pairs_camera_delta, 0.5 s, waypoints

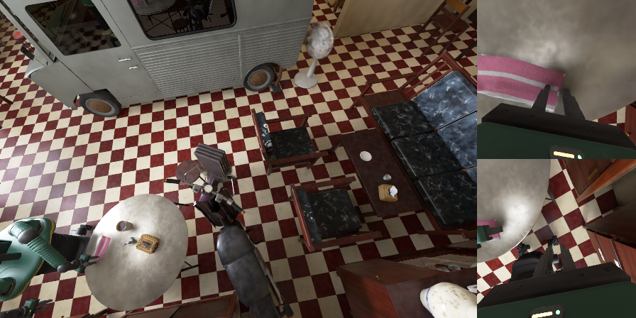R -1340 1019 1216, 6 39 92, -9 92 -39, 20. L -1223 863 1476, 7 35 94, -21 92 -33, 32. Base. Camera 2235, -6 -39 -92

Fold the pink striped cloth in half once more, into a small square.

R: position x=+0 y=+0 z=+1 | L: position x=+0 y=+2 z=+2 rotation rx=+0.1 ry=-0.1 rz=+0.0 grip=-6 | base forward=+0 left=+0 turn_left=+0.0
